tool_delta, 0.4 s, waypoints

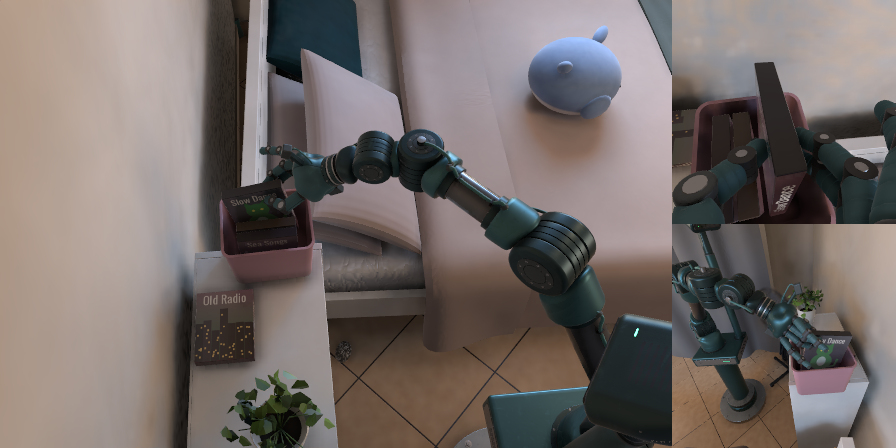R -134 1012 711, -81 57 11, 7 -10 99, 16, tips 0 -22 144, 35 78 145, 12 13 146, -12 13 146, -35 78 145. Camera 1241, 0 85 53, 100 0 0

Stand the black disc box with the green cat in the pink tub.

R472499534504486502485t500522491i500500500m500483493r500481492l500500500
